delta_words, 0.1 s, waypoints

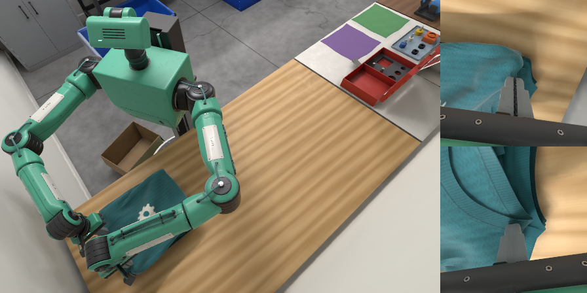R -511 995 233, 16 98 12, -75 20 -63, 0. L -375 937 112, -1 100 0, -78 -1 -63, 2. Base. Camera 1900, -6 86 51, 100 7 0

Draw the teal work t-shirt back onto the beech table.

R right 0 tipaway 0 open 16 L right 1 up 1 away 1 tipaway 0 close 1 B500500500
